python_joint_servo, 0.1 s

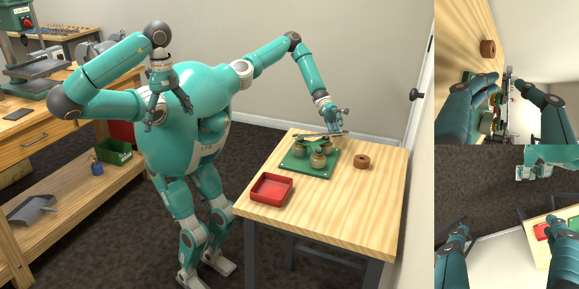R joints 170 103 -95 123 137 -115 -28, 280 -300 1161, 0 0 -100, 0 100 0, 126, tips 0 -75 146, 12 74 147, -12 74 147. L joints 93 112 -108 118 -120 -38 20, 501 332 943, 74 -66 -14, 9 -11 99, 26, tips 0 22 145, 12 -21 146, -12 -21 147. Torso joints 401. Base. Camera 1034 -833 1591, -63 60 -50, 71 70 -5
right.servo_j([2.974, 1.798, -1.658, 2.141, 2.390, -2.010, -0.482])
right.gripper.move(0.126)
right.move_thumb(0.000, -0.075, 0.146)
right.move_index(0.012, 0.074, 0.147)
right.move_middle(-0.012, 0.074, 0.147)
left.servo_j([1.618, 1.959, -1.890, 2.052, -2.099, -0.662, 0.353])
left.gripper.move(0.026)
left.move_thumb(0.000, 0.022, 0.145)
left.move_index(0.012, -0.021, 0.146)
left.move_middle(-0.012, -0.021, 0.147)
torso.move(0.401)
base.move(0.000, 0.000, 0.000)

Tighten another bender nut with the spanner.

left.servo_j([1.620, 1.952, -1.888, 2.050, -2.092, -0.658, 0.350])
